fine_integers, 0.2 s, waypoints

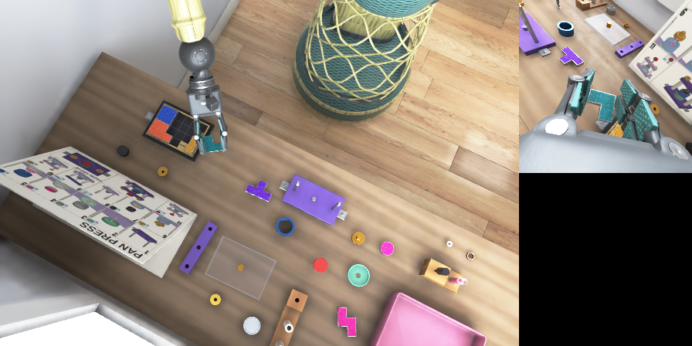R 788 -366 903, 72 32 -62, 41 -91 0, 46. Camera 1055 -162 1933, -21 -6 -98, -28 96 0
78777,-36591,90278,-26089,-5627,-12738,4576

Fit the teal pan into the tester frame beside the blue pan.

77480,-39392,90310,-28458,545,-13861,3679
